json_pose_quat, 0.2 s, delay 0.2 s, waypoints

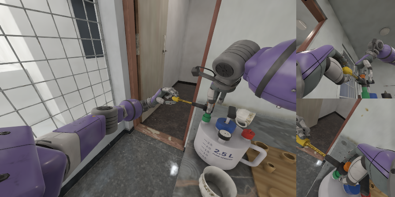R 623 90 219, 0 -1 -100, 100 10 0, 35, tips 15 22 124, 24 73 125, 6 72 125, -10 40 66. L 620 244 209, 6 -100 2, -35 -4 -94, 17, tips 15 -31 124, 24 -63 125, 6 -63 125, -10 -42 56. Base. Head 40 28. Camera 192 59 448, 68 57 -47, 64 -76 0
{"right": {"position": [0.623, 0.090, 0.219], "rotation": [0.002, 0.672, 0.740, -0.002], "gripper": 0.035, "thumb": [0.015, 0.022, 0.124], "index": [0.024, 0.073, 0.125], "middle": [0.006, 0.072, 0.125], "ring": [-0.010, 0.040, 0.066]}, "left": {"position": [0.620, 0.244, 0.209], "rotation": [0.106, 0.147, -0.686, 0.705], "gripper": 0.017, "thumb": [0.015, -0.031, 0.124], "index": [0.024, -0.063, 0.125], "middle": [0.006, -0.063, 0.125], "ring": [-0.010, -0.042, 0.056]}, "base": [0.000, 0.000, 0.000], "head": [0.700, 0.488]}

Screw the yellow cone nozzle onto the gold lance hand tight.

{"right": {"gripper": 0.036, "thumb": [0.015, 0.021, 0.124], "index": [0.024, 0.072, 0.125], "ring": [-0.010, 0.040, 0.067]}, "left": {"position": [0.620, 0.244, 0.210], "rotation": [0.113, 0.153, -0.683, 0.705], "gripper": 0.029, "thumb": [0.015, -0.024, 0.124], "index": [0.024, -0.071, 0.125], "middle": [0.006, -0.070, 0.125], "ring": [-0.010, -0.042, 0.059]}, "base": [0.000, 0.001, 0.000], "head": [0.693, 0.491]}
